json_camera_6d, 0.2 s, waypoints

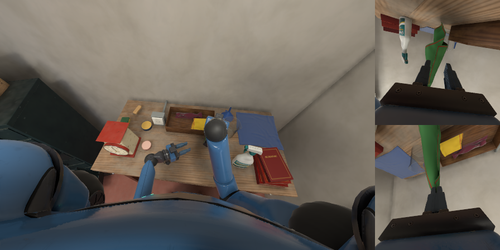R 152 -21 633, 26 -18 95, -94 -29 20, 2. L -3 137 779, 89 -27 36, -43 -75 50, 36. Base. Camera 879, 0 -56 -83
{"right": {"position": [0.152, -0.021, 0.633], "rotation": [-0.243, 0.940, 0.239, -0.935, -0.293, 0.199], "gripper": 0.002}, "left": {"position": [-0.003, 0.137, 0.779], "rotation": [-0.130, 0.605, 0.785, -0.432, -0.748, 0.504], "gripper": 0.036}, "base": [0.000, 0.000, 0.000]}

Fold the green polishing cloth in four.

{"right": {"position": [0.150, -0.021, 0.634], "rotation": [-0.277, 0.926, 0.255, -0.915, -0.335, 0.223], "gripper": 0.001}, "left": {"position": [0.004, 0.136, 0.784], "rotation": [-0.134, 0.607, 0.784, -0.427, -0.749, 0.507], "gripper": 0.036}, "base": [0.000, 0.000, 0.001]}
